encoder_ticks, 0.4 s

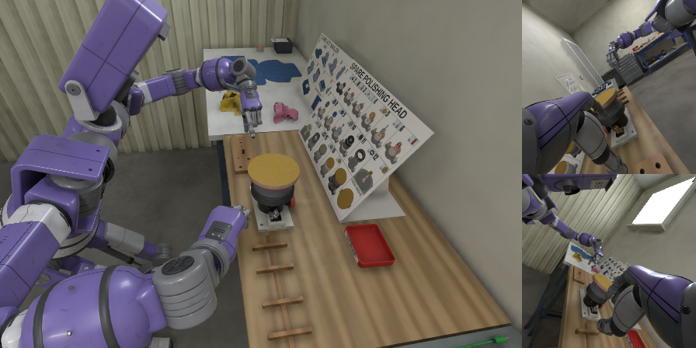R joints 99 105 -59 110 157 -65 -69, 383 -322 222, 21 43 -88, 37 80 48, 38, tips 15 20 124, 21 73 125, 4 73 125, -12 74 122. L joints 100 59 -54 97 126 -71 -52, 494 154 160, 2 -35 -94, -8 93 -35, 60, tips 15 5 125, 15 -97 126, 6 -44 75, -10 -40 66. Torso joints 367. Base. Camera 369 -699 703, 15 75 -65, 98 -17 3
3172,3241,1377,3297,3834,1314,1267,38,15,20,124,21,73,125,4,73,125,-12,74,122,3182,2721,1428,3153,3485,1239,1454,60,15,5,125,15,-97,126,6,-44,75,-10,-40,66,367,0,0,2048

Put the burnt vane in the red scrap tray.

3172,3241,1377,3297,3834,1314,1267,37,15,21,124,21,73,125,4,73,125,-12,74,122,3173,2736,1391,3095,3428,1136,1449,32,16,-16,107,16,-76,108,6,-44,75,-10,-40,67,367,0,0,2048
